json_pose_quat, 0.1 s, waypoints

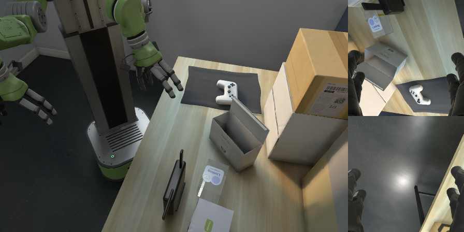R 447 -344 305, 0 1 -100, 51 86 1, 126, tips 18 -74 147, 18 74 147, -18 74 147, -18 -74 147. L 538 49 315, 35 20 -92, -88 -26 -39, 126, tips 18 74 147, 18 -74 147, -18 -74 147, -18 74 147. Camera 1058 -203 823, -58 34 -75, 50 87 0
{"right": {"position": [0.447, -0.344, 0.305], "rotation": [0.000, -0.264, -0.964, -0.004], "gripper": 0.126, "thumb": [0.018, -0.074, 0.147], "index": [0.018, 0.074, 0.147], "middle": [-0.018, 0.074, 0.147], "ring": [-0.018, -0.074, 0.147]}, "left": {"position": [0.538, 0.049, 0.315], "rotation": [0.188, -0.790, 0.578, -0.081], "gripper": 0.126, "thumb": [0.018, 0.074, 0.147], "index": [0.018, -0.074, 0.147], "middle": [-0.018, -0.074, 0.147], "ring": [-0.018, 0.074, 0.147]}}

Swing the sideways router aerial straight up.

{"right": {"position": [0.446, -0.349, 0.306], "rotation": [0.001, -0.270, -0.963, -0.003]}, "left": {"position": [0.554, 0.031, 0.318], "rotation": [0.212, -0.745, 0.626, -0.092]}}
